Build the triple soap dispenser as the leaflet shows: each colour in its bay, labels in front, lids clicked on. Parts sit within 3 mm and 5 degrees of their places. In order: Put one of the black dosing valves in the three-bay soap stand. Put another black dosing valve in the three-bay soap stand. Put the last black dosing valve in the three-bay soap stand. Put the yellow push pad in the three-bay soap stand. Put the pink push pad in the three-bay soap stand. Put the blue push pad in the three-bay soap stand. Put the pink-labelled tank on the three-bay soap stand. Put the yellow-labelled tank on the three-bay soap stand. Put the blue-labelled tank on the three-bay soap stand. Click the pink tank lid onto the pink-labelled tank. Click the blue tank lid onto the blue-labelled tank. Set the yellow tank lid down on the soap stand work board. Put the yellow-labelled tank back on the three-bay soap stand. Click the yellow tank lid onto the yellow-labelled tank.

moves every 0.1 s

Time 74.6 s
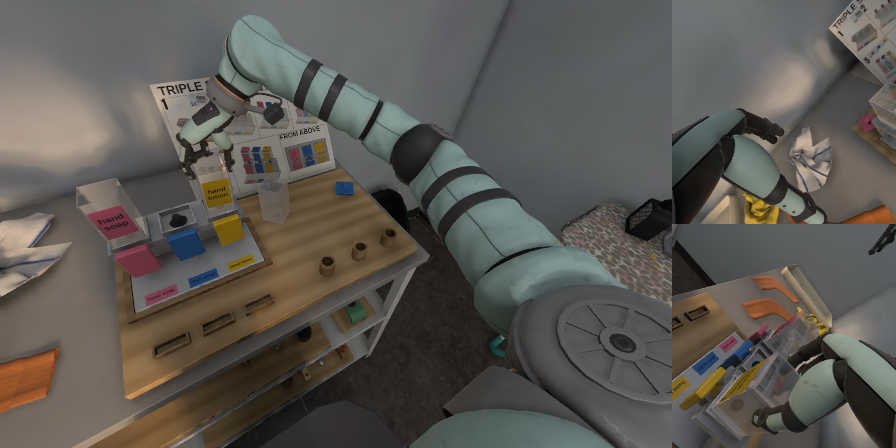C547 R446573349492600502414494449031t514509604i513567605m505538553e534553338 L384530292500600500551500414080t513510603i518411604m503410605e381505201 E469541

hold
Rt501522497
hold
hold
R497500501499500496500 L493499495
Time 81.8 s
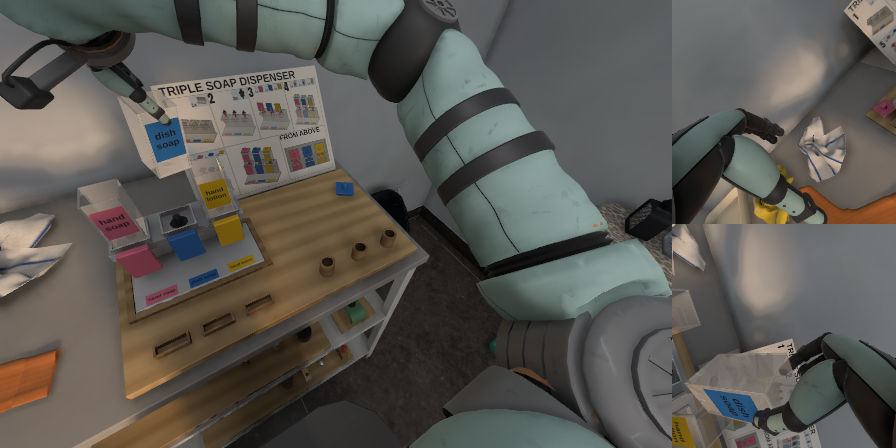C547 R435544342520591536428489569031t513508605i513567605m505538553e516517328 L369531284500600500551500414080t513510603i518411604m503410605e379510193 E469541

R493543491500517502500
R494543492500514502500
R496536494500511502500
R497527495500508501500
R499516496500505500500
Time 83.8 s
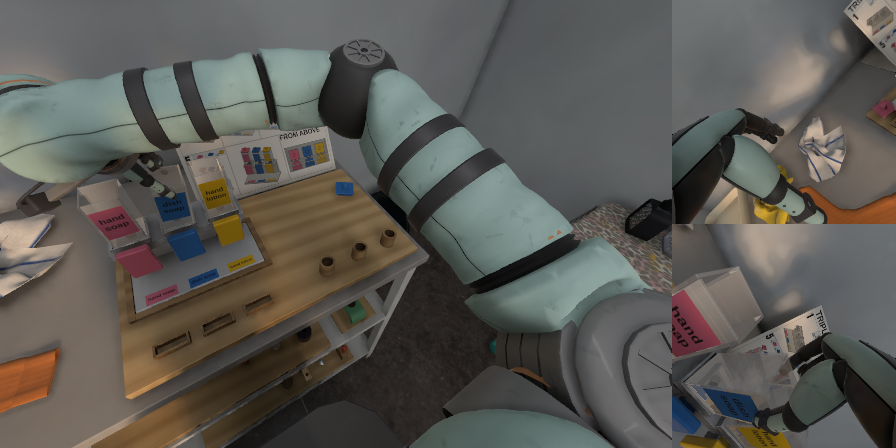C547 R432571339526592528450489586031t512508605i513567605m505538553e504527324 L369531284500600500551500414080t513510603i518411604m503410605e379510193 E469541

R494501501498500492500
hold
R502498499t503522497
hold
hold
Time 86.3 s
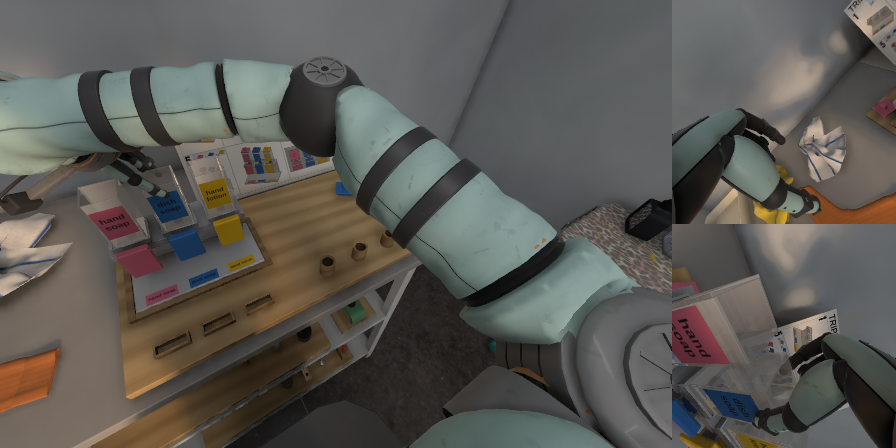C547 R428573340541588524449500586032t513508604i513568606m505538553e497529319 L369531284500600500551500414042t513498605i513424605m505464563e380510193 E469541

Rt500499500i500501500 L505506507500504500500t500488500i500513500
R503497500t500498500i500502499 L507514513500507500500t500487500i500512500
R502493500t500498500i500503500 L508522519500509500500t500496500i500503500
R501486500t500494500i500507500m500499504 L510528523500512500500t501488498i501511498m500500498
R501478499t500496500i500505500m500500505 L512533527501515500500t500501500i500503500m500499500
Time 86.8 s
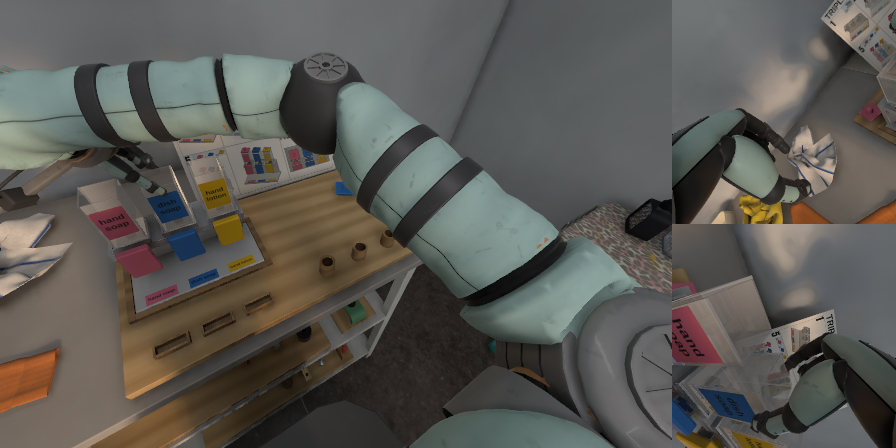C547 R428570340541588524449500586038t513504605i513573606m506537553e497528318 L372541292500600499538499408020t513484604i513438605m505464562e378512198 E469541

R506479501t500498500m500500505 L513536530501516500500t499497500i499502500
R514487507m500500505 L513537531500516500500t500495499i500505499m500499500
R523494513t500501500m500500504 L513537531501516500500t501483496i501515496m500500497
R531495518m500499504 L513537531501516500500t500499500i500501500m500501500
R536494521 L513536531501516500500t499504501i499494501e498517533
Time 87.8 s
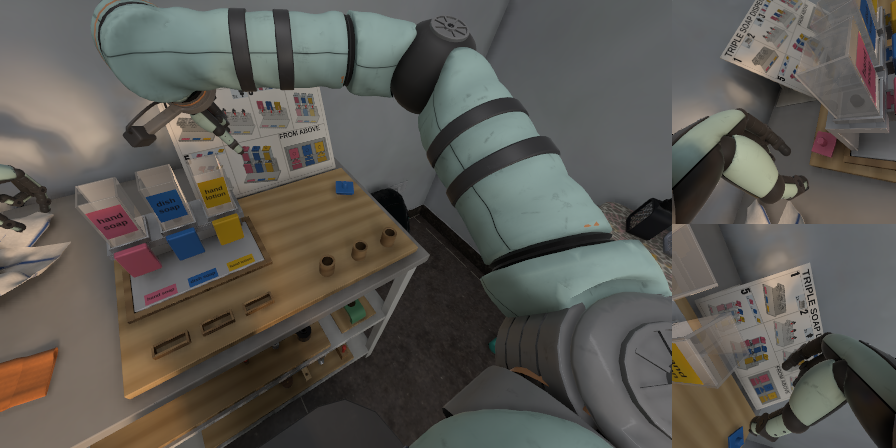C547 R458561359540588525449499586040t513503605i513576606m505536562e527522333 L384583326500600499479499402016t512481604i513440605m505463562e376531231 E469541

R542492525 L513536531501516500500
R542494524 L513537530501516500500
R540493523 L512535530501515500500
R537494522 L511533528501514501500
R531494518 L509528523501512501500
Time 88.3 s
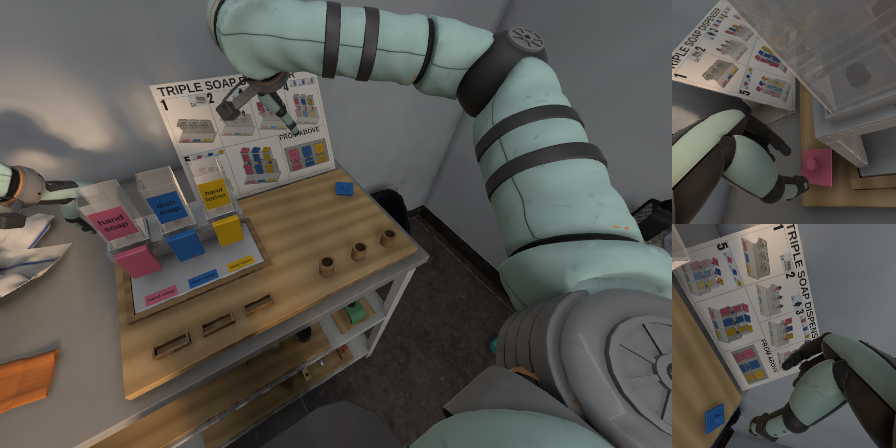C547 R479559372540588525449499586040t513503605i513576606m505536562e548524335 L390604343500600499451499413017t512481604i513440606m505463562e387551252 E469541

R523495513 L507521516501509501500
R514496507 L505512509501505501500
R506497501
hold
R499498498
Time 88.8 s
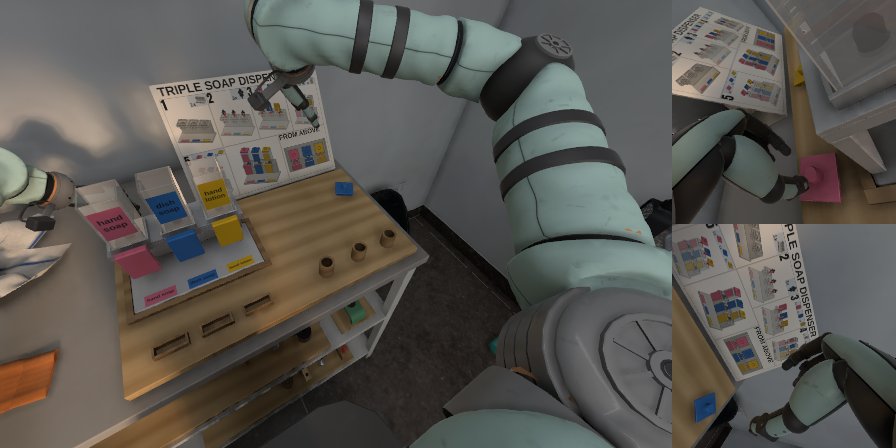C547 R486558376540588524449499586040t513503605i513576606m505536562e554525335 L392610348500600500444500417017t512481604i513440606m505463562e396556260 E469541

hold
R500499499
hold
R500499498
R499499498
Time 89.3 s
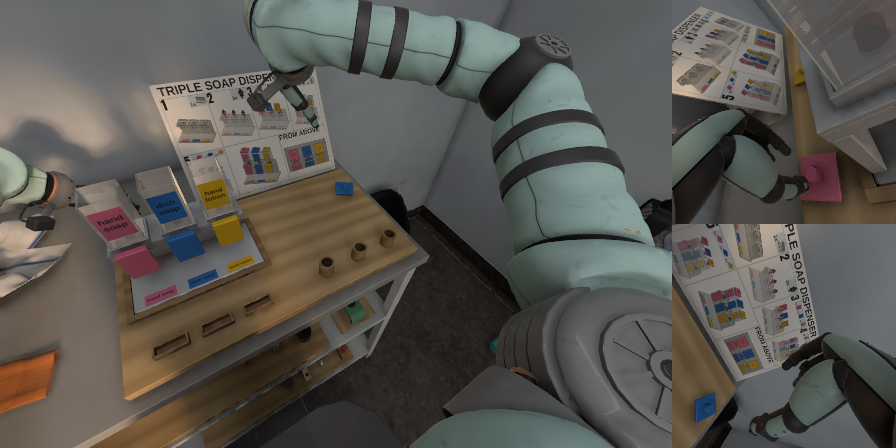C547 R486558376540588524449500586040t513503605i513576606m505536562e554525335 L392610348500600500444500417017t512481604i513440606m505463562e396556260 E469541

L501498497
hold
hold
L501506497500501499500
L501513496
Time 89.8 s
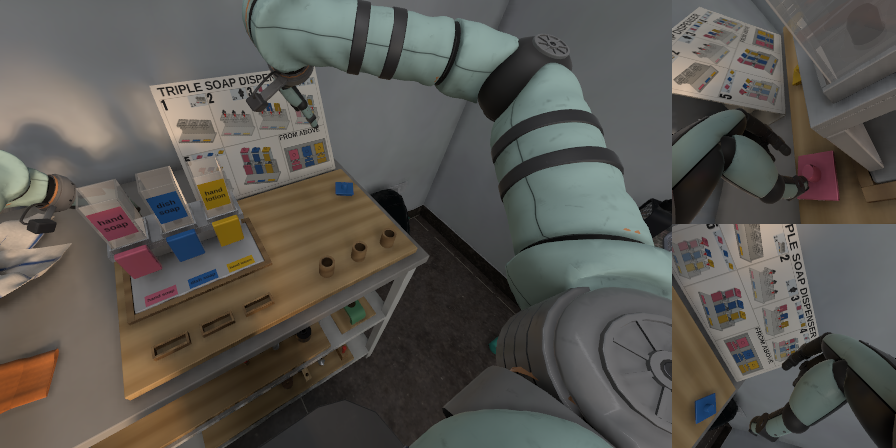C547 R485558376540588524449499586040t513503605i513576606m505536562e554525335 L392612348500600500443500418017t512481604i513440606m505463562e396557261 E469541

L501517497
L501516497t500497500i500504500
L501511497t500495500i500506500
L502506497i500506500
Lt500496500i500506500
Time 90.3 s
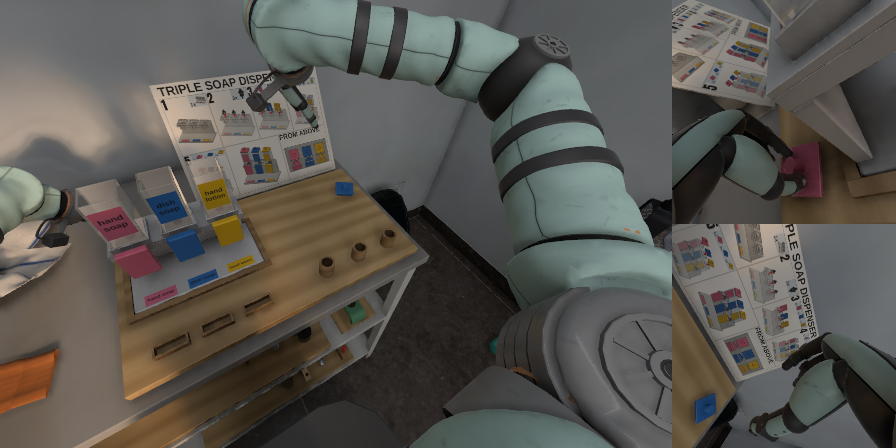C547 R485558376540588524449500586040t513503605i513576606m505536562e554525335 L392620348501600500443500418010t513477604i513445606m505463562e399562262 E469541

L501499497t500496500i500506500
Li500506500
Lt500501500i500503499
L501497498t500496499i501506498m500500499
L501492498t501492497i502509496m500500497
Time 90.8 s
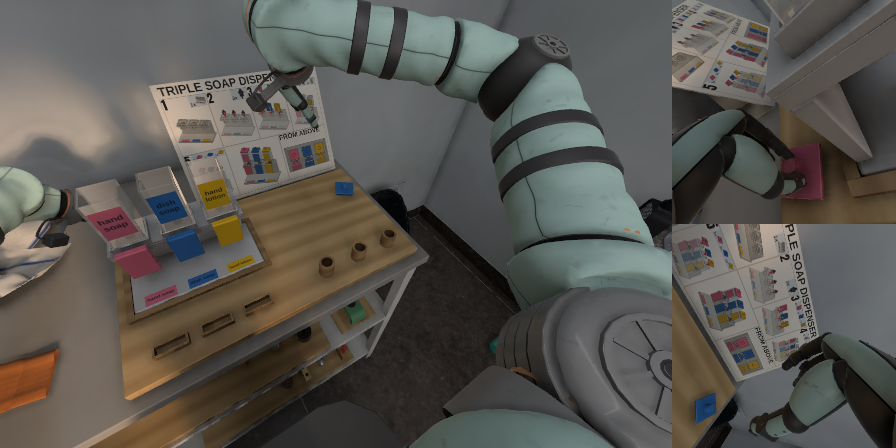C547 R485558376540588524449500586040t513503605i513576606m505536562e554525335 L392619348500600500443500418007t512477605i513450605m505463562e399562262 E469541

L502485497t501489497i501509497
L503476495t501489497i501509497m500500497
L504466494500499500500m500500497e485480491
L506456492500498500500e483472488
L508449490500498499500m500500497e484469487
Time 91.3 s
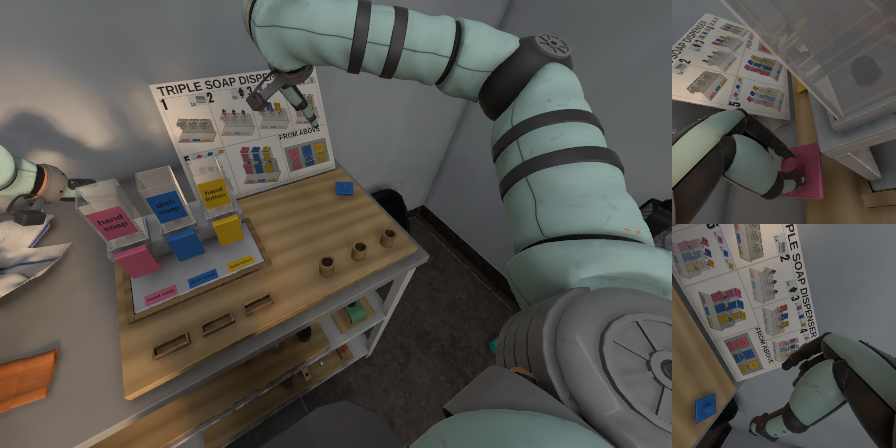C547 R486558376540588524449500586040t513503605i513576606m505536562e554525335 L394602346500600500445500417006t513475604i513450605m505463558e391552256 E469541

L509446489500498499500
L510445490500498500500
L510445490500498500500m500500498
L510446489500498499500
L511446488500497499500e500469493
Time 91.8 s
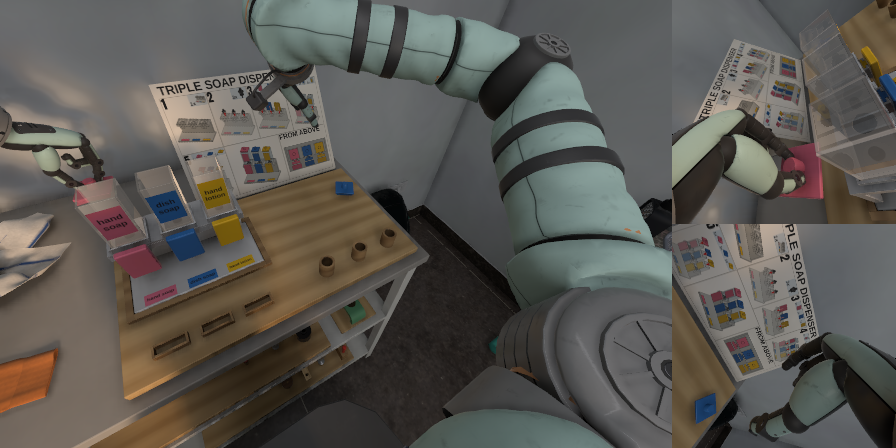C547 R486558376540588524449500586040t513503605i513576606m505536562e554525335 L398576341500600501448500415006t513475604i513450605m506463555e385535249 E469541

Re498504501 L512449487500497500500m500500498
L519464480500495500500
L525481475499494500500
L523491476500495499500
L517498482500496499500
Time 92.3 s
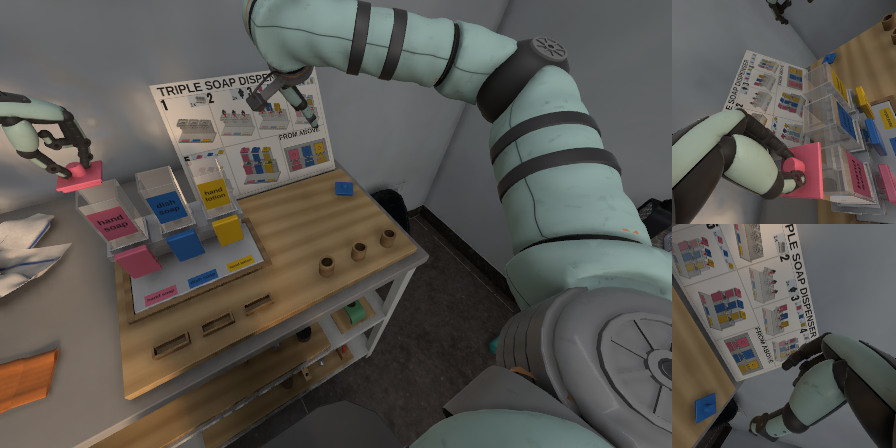C547 R485558376540588524449500586040t513503605i513576606m505536562e554526336 L409560330500600501457501410006t513475604i513450605m506463553e382522239 E469541

L509501490
L503500496
L501499499
hold
hold
hold
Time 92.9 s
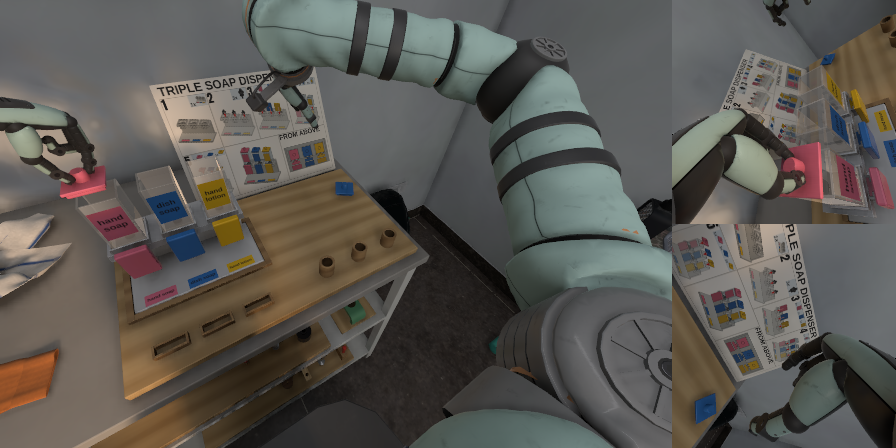C547 R485558376540588524449500586040t513503605i513576606m505536562e554526335 L411561329500600500458500409006t513475604i513450605m506463553e382522237 E469541

L502503500494498502500
L503507502490497504500
L503508503493498503500
L502506501
L501503500
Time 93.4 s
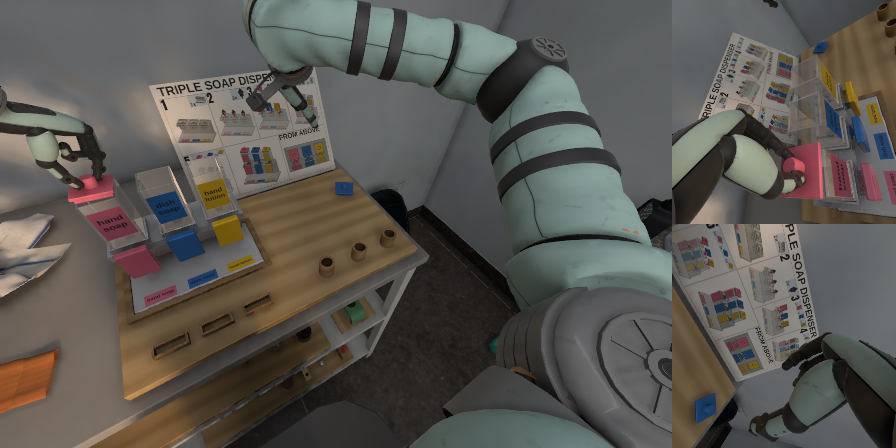C547 R485558376540588524449500586040t513503605i513576606m505536562e553526335 L411565330497599490461490409006t513475604i513450605m506463553e384521242 E469541

L500501501501500500500
L500500499504500499500
L500501497507500499500
L500501496507500499500
L500501496505500499500
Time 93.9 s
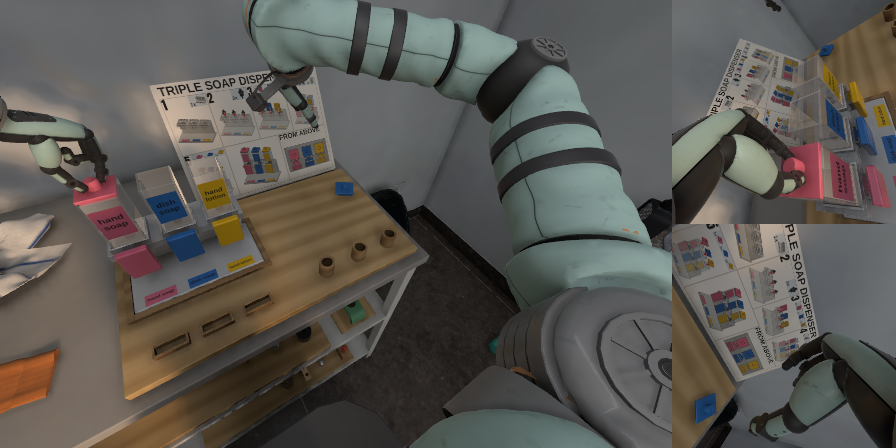C547 R485558376540588524449499586040t513503605i513576606m505536562e554526336 L411566330498600498461497408006t513475604i513450605m506463553e382523239 E469541

L500503497503500499500
L500504498e499502499
L500505498e500502502
L500507499e500503501
L500507499
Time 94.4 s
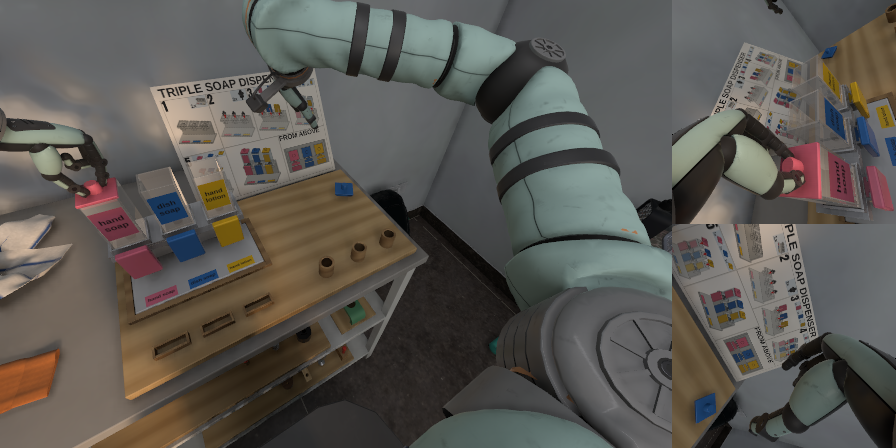C547 R485558377540588525449499586040t513503605i513576606m505536562e553526336 L411567330499600501461501408006t512475604i513450605m506463553e381523238 E469541

R500499500499500500500
L500503499
L500499499
L500496499
L501494498
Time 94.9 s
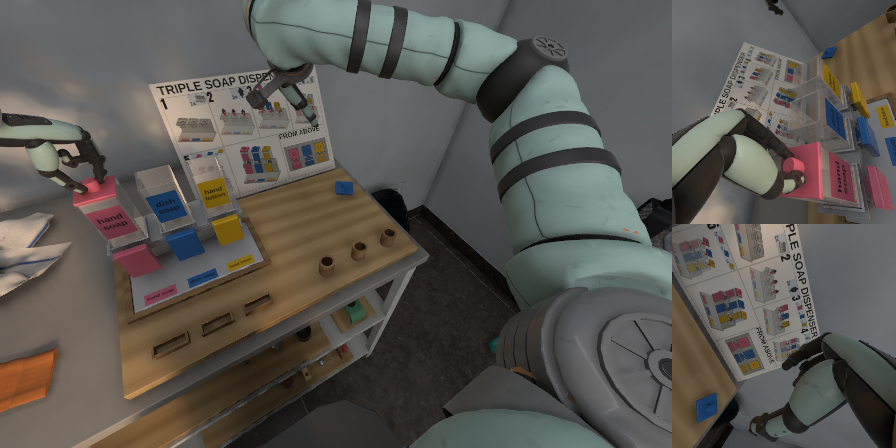C547 R485558376540588524449500586040t513503605i513576606m505536562e553526336 L411566329499600501461500408006t512475604i513450605m506463553e381522238 E469541

L501494498
hold
hold
hold
hold
hold
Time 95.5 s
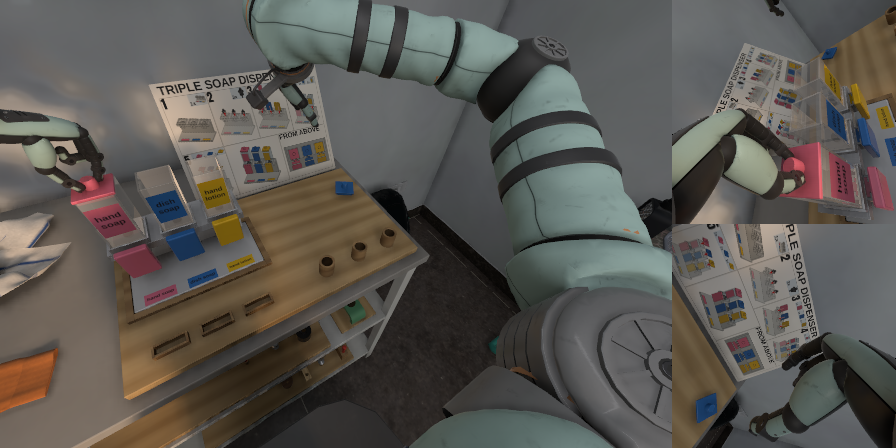C547 R486557376540588524449500586040t513503605i513576606m505536562e554525335 L411565329499600501461500408006t512475604i513450605m506463553e382522237 E469541

L500499499
hold
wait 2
Rt500505500i500495500 L500500499
Rt500511500i500489500 L500502499t500493499i501508498
Rt500511500i500489500 L501502499t500498499i500503499
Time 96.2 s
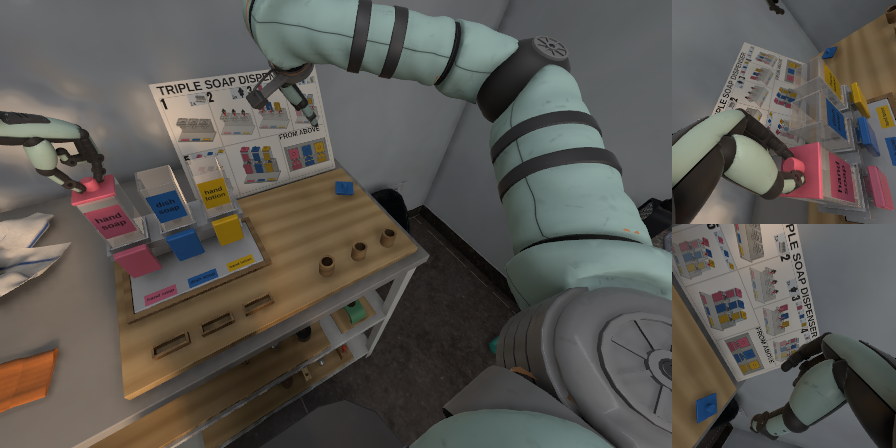C547 R486557376540588524449500586034t513507605i513571606m505536562e554525335 L411566329499600501461500408006t512475604i513449605m506463553e381522238 E469541

Rt500510500i500489500 L501501499t500501500i500499500
Rt500508500i500495500 Lt500501500i500498500
R501499499t500497500i500499500 L500498499t500501500i500498500
R504505502500499502500t500503499i500493499m500500499 L500495499t501502500i500497500
R508512506498499503500t500501500i499498500m500501500 L501491499t501506500i500493500m500500501
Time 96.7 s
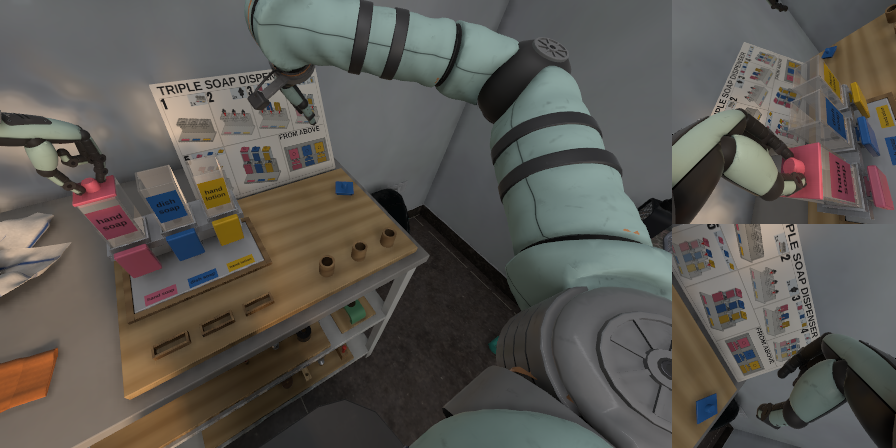C547 R486558376540589524449500586022t512515605i513562606m505536562e555526336 L411566329499600501461500408009t512477604i513448605m506463553e382522238 E469541

R513521510497498505500t500504499i500496499 L501487499m500502503
R517529514496497507500t501511498i501490498m500500499 L500484498t500503500m500501506
R520536517495496509500t500501500i500499500m500500501 L492487494t500499500m500501506
R522540519494496510500t500505499i500496499m500500499 L482492489t500499500m500500505
R523542520493496510500t499497501i499506501m500500501 L471493483m500499504
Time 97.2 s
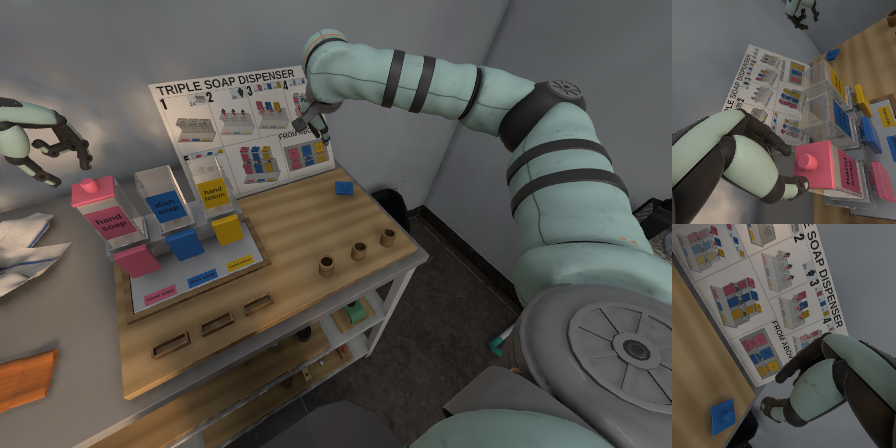C547 R495576385526595517444500583012t513521604i513555605m506537562e567537335 L407560327499600501461500408016t513481604i513441606m506464560e380521235 E469541

R522542521493495510500t500498501 L463491478
R522542521493495510500 L456490475e490503478
R523542520493496510500 L454490474e492501478
R522540519494496510500i500501500 L456490475
R520537518494496508500 L460491477
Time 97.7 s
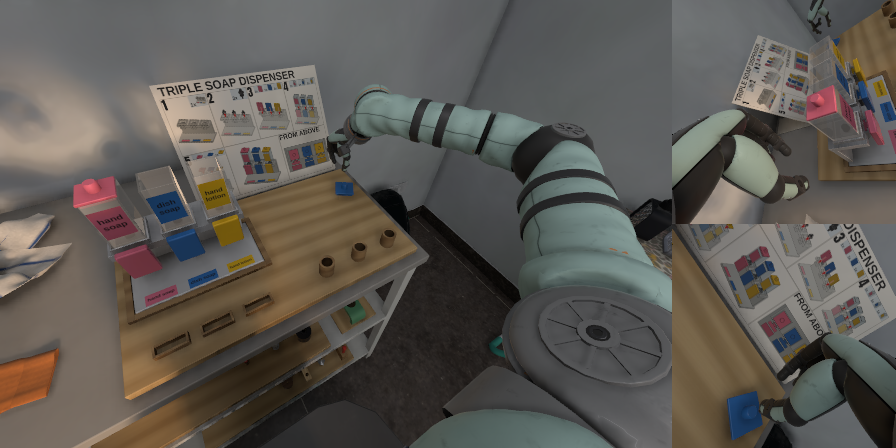C547 R506600397507600506437500578016t513519605i512559605m506537562e577549332 L384556315499600501461501408016t513481604i513441606m506463562e375522222 E469541

R515528515496497506500 L469492483
R511519510497499505500 L478495488
R506509504 L489496493
R502501500500500501500
L501498498
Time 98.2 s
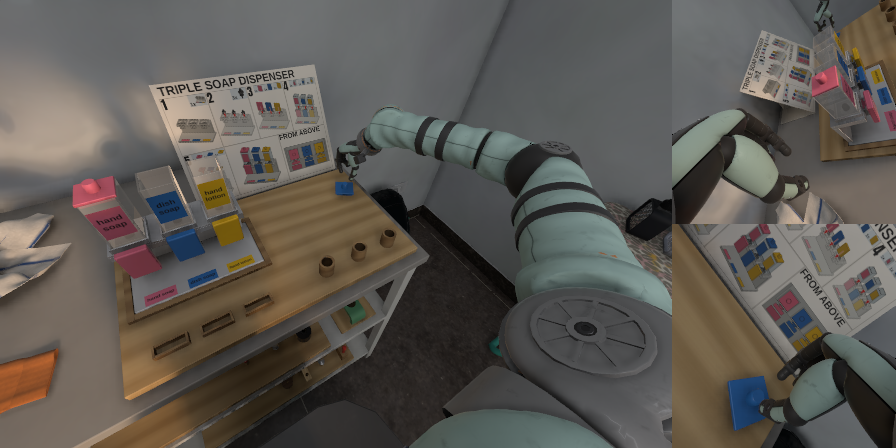C547 R511610402500600500435500576016t513519605i513559605m506537562e577554332 L374554310499600501461500408016t513481604i513441606m506463562e374523218 E469541

hold
hold
R500499499
R500503499
R500510499
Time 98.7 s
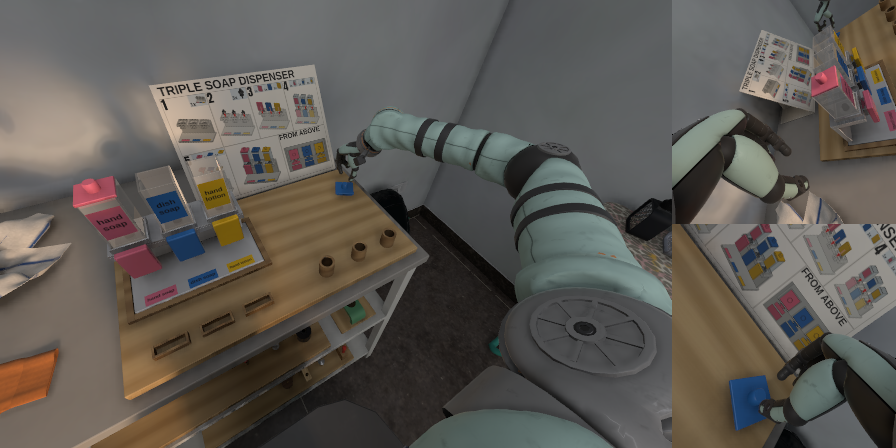C547 R511612402500600500435500576016t513519605i513559605m506537562e577555332 L374554310499600501461500408016t513481604i513441606m506463562e374523218 E469541

R500515499
R500517499500500500500
R500515499t500506500i500495500
R500509499
R500504499
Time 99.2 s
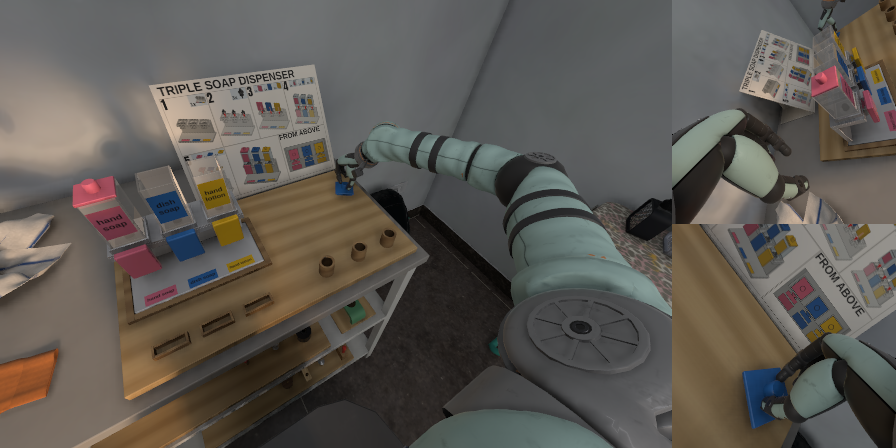C547 R511619402500600500435500576010t513524605i513556605m506537562e576559332 L374554310499600501461500408016t513481604i513441606m506463562e374523218 E469541

Rt500505500i500495500
Rt500505500i501495500
Rt500505500
Rt500503499i500497499
R500496498t501507498i501494498m500500498
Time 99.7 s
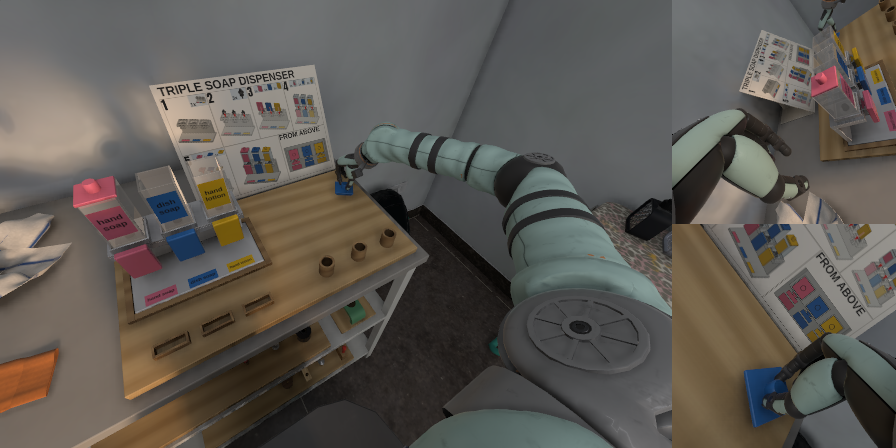C547 R511620402500600500435500576006t513526605i513553606m506537562e575559332 L374554310499600501461500408016t513481604i513441606m506463562e374523218 E469541

R500491498t501510497i501490497m500500497
R497483496500499500500t501510497
R491475492500498500500t501510497i502490497m500500497
R483469486500497500500m500500497
R474467479500495500500e494484504 L500499498
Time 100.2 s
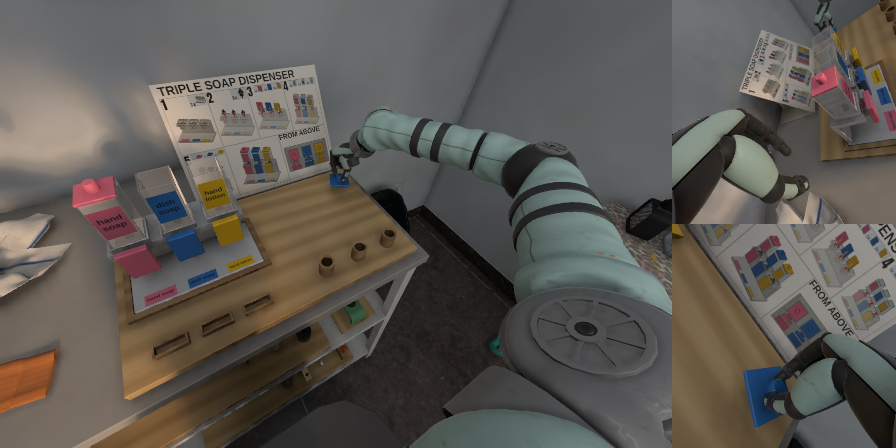C547 R505608397500600500432500573005t513527605i514552605m506537558e576555332 L374554310499600501461500408016t513481604i513441606m506463562e374523218 E469541

R469466475500494500500
R468466474500494500500m500500497
R468466475499494500500
R468466475499494500500
R468466474500494500500m500500498
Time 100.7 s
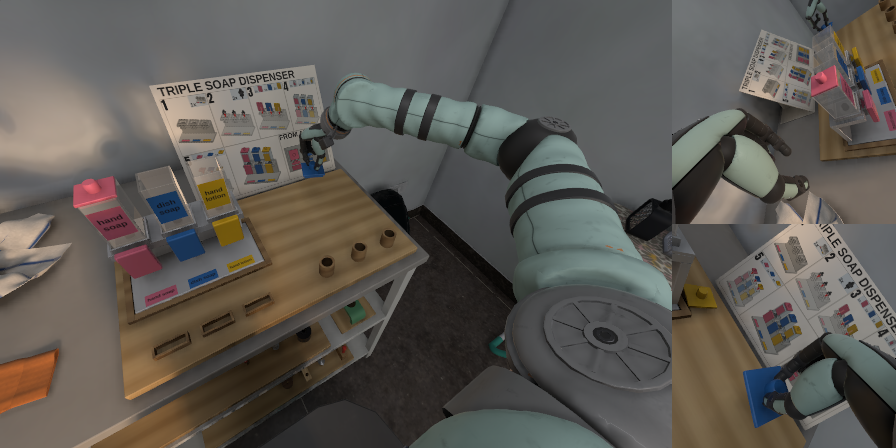C547 R487590384500600500424500565005t513527605i514552605m506537555e571547334 L374554310499600501461500408016t513481604i513441606m506463562e374523218 E469541

R467466474500494500500
R468467474500494500500
R468467474499494500500
R468466475499494501500
R468466475500493501500m500501499
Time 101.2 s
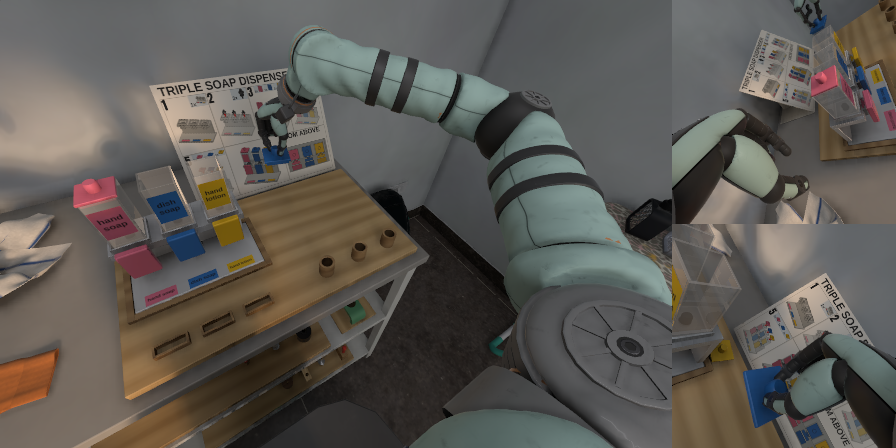C547 R469573370500600500417500556005t513527605i514552605m506537553e560540337 L374554310499600501461500408016t513481604i513441606m506463562e374523218 E469541

R468467474500493500500
R468468474500494500500
R466474473500494500500
R463483470500493501500
R461490469500492501500
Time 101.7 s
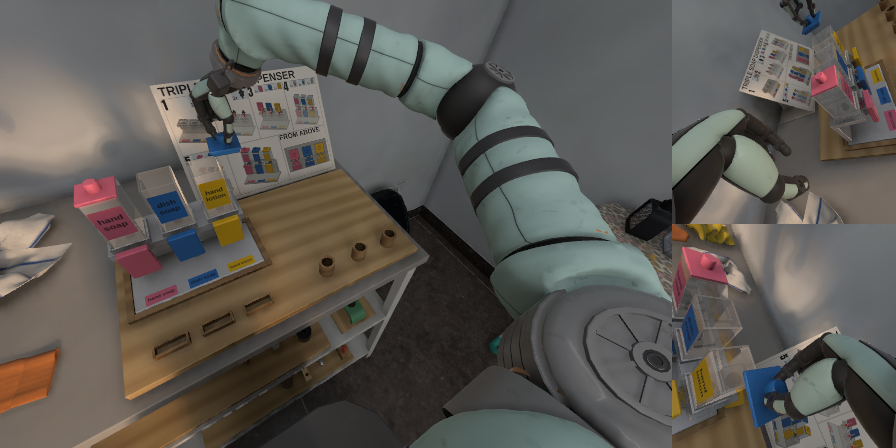C547 R449560356500600500411500545006t513527605i514552605m506538553e544533338 L374554310499600501461500408016t513481604i513441606m506463562e374523218 E469541

R460495468500492500500
R461499469500493500500
R464502471500493501500
R471502475500494501500
R479502482500496501500t502510497i500490497
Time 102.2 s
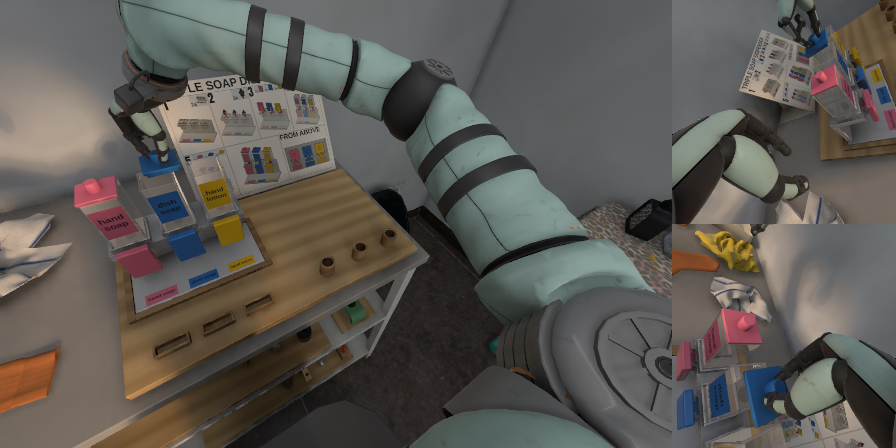C547 R430561341501600500406501533006t513527605i514552605m506538553e525532335 L374554310499600501461500408016t513481604i513441606m506463562e375523218 E469541

R488500489
R497499495500499501500
hold
hold
hold
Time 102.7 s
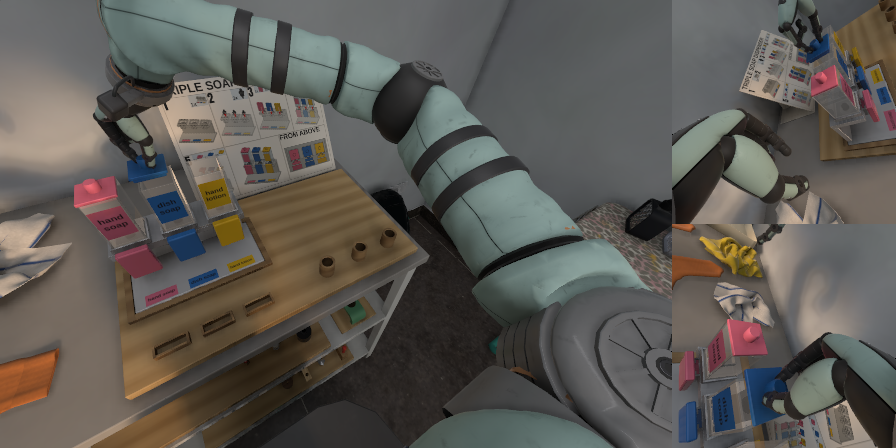C547 R427561339500600500405500532006t514527605i513553605m506538553e522533334 L374554310499600501461500408016t513481604i513441606m506463562e374523218 E469541

hold
hold
R502498500
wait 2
R502498500
hold
R502499500500500499500
R501503500498499495500
R501506501497498492500
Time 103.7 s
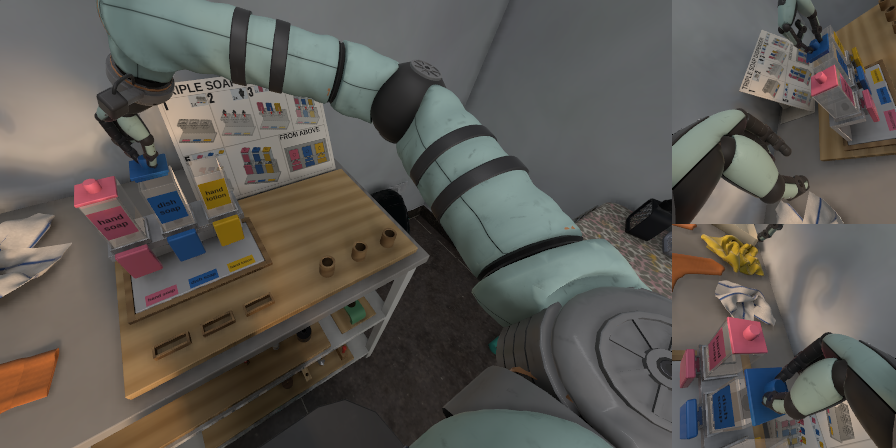C547 R428562339503600498405504531006t514527605i513553605m506538553e521533334 L374554310499600501461500408016t513481604i513441606m506463562e374523218 E469541

R501507501498498494500
R501506500
R500503500
R499501500500501501500
R501500500501501504500t500509497i502490497
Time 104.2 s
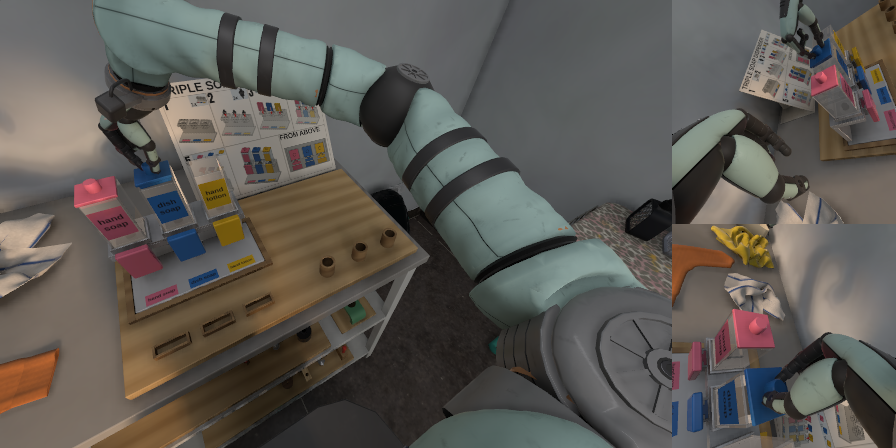C547 R427565340509600496405509530006t514527605i513553605m506538553e518534333 L374554310499600501461500408016t513481604i513441606m506463562e374523218 E469541

R503501499502500507500e512505505
R505501499502499507500
R505502499501499506500
R504503499t500507498i501493498
R502504499t499504499i500495499m500500502
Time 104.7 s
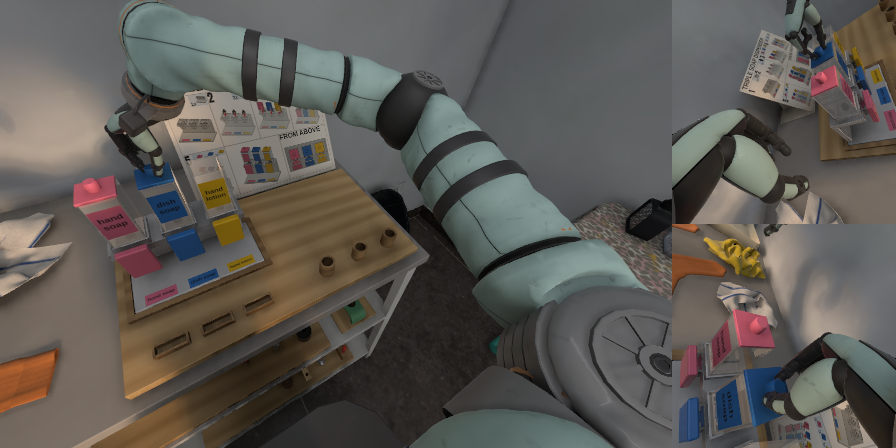C547 R428566340498600499405499530006t514527604i513552605m506538553e524536335 L374554310499600501461500408016t513481604i513441606m506463562e374523218 E469541

R502506500t499505499i500494498
R502508500t500506499i501493498
R502508501t500507499i501492498
R501507501t500508498i501491498
R501504501t500509497i501490497m500500499
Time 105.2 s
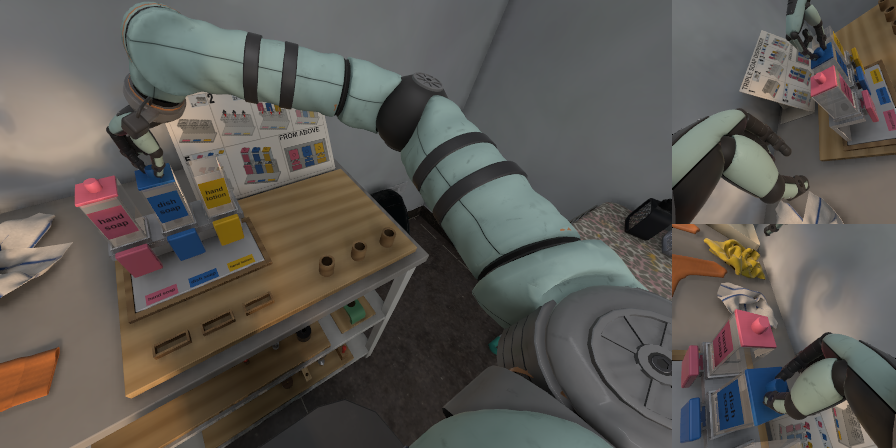C547 R428566340498600499405498530005t513528604i513553605m506538554e523536336 L374554310499600501461500408016t513481604i513441606m506463562e374523219 E469541

R501500501i502489497
R501497501
R502495500
R502495499t500508498i501492498m500500499
Rt500505499i500495499m499500500
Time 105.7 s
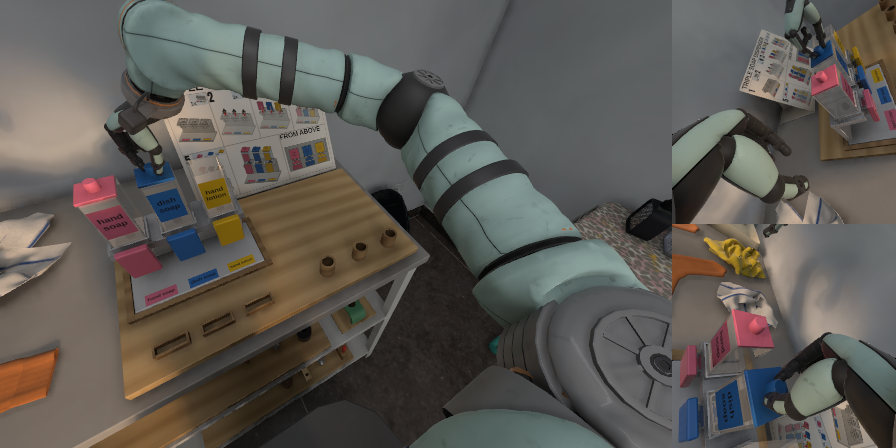C547 R428566340498600499404499530006t513527604i513553605m506538553e524535335 L374554310499600501461500408016t513481604i513441606m506463562e375523218 E469541

Ri500496499m500500502
Rt501505499m500499503
hold
hold
R502500500m500500501
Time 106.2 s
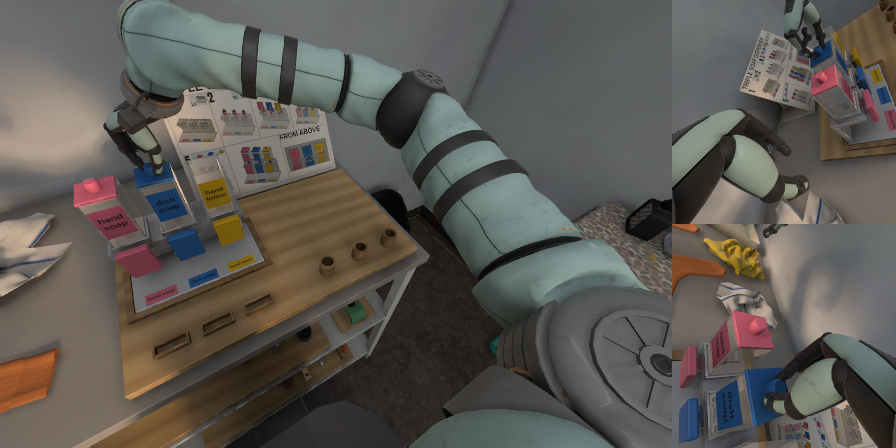C547 R428565340498600499404499530006t513527605i513553606m506537556e524535335 L374554310499600501461500408016t513481604i513441606m506463562e374523218 E469541

R502501499t500502499i500498499
R502501499t499500500i500501500m500500499
Rt500499500m500500499
Rt500498500i500502500
R501497500t500497500i500502500
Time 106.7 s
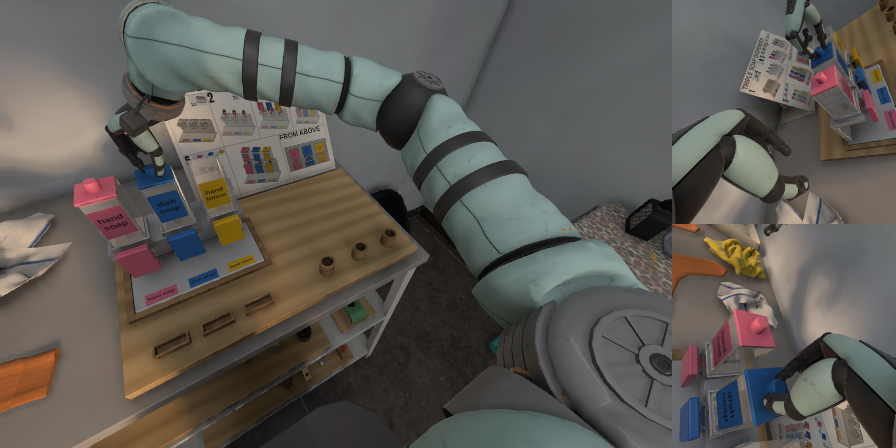C547 R428566340498600499404499530008t513526605i513555606m506537555e524536335 L374554310499600501461500408016t513481604i513441606m506463562e374523218 E469541

R501493500t500496500i500504500
R502489499t500494500i500505500m500500502
R502485499m500500503
R503486503500499501500i500502500m500500505
R505492510501496502500m499500505
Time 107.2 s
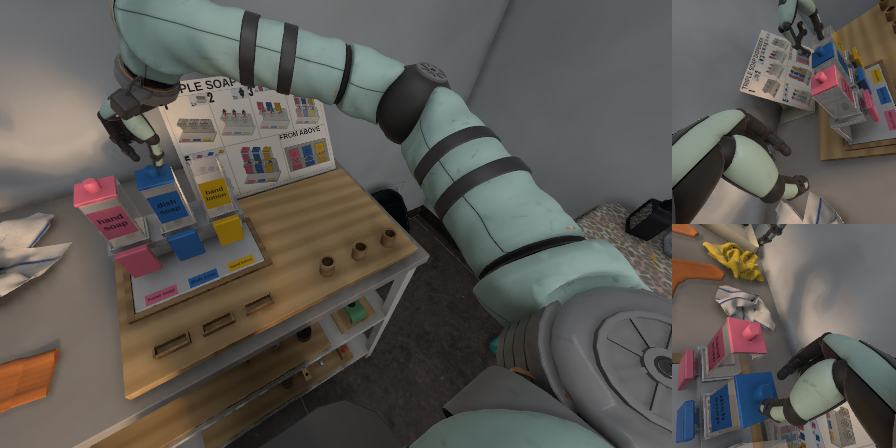C547 R428561340498600499404498529016t513519605i513560606m506537558e524533335 L374554310499600501461500408016t513481604i513441606m506463562e374523218 E469541

R508497519501492504500
R511499527502488505500i500499500
R512504532502486507500m500500501
R513512533501485507500m500500501
R512523531501487507500
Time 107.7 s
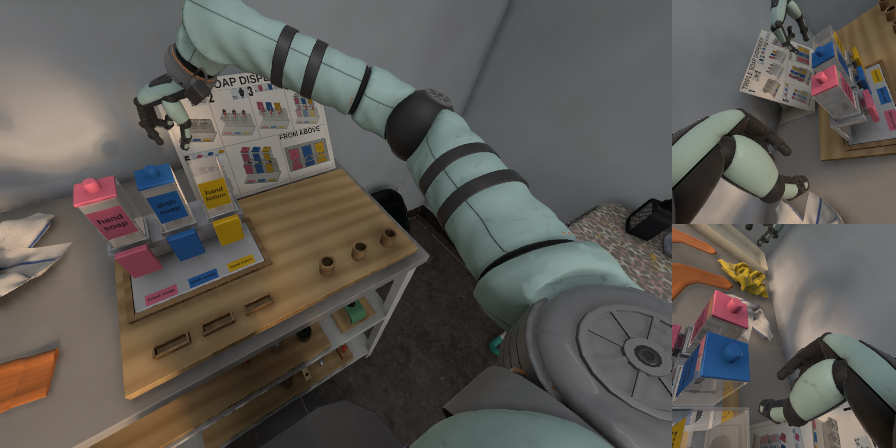C547 R433563355488599500401488507016t513519605i513560606m505536562e529543337 L374554310499600501461500408016t513481604i513441606m506463562e374523218 E469541

R510534526501489506500
R508542520501491504500
R507547515501493503500
R505548512500494503500
R505547511500495503500
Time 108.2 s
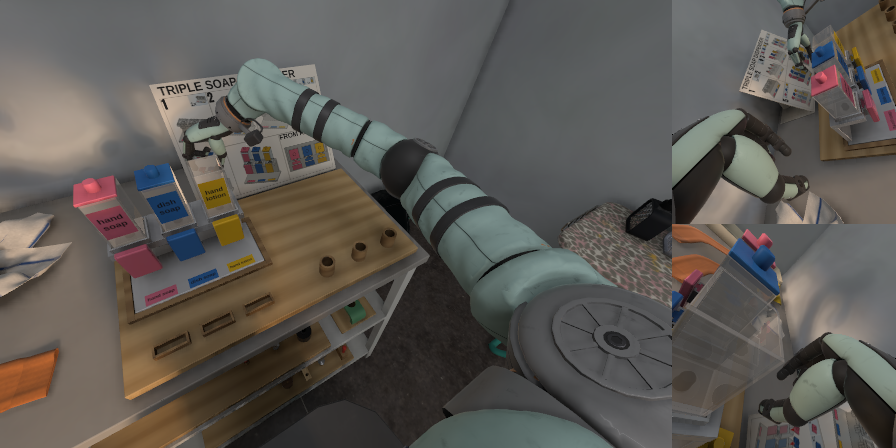C547 R436584365481598498402481491016t513519605i513560606m505536562e530560336 L374554310499600501461500408016t513481604i513441606m506463562e374523218 E469541

R505545511501495503500
R505543510501495502500
R504535508500497502500
R503525505500498501500
R503514503
